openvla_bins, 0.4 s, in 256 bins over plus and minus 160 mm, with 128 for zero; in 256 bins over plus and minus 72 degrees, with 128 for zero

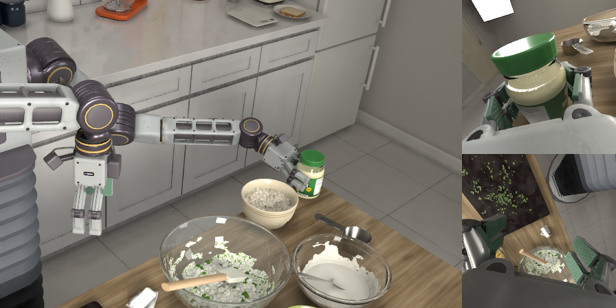R -264 113 1185, -11 84 52, 0 -53 85, 112. L 236 67 1826, 77 57 -29, -56 38 -74, 81. Camera 1050, 11 -84 -53

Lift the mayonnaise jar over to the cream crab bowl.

129 128 128 120 184 163 255 132 107 114 128 128 128 164
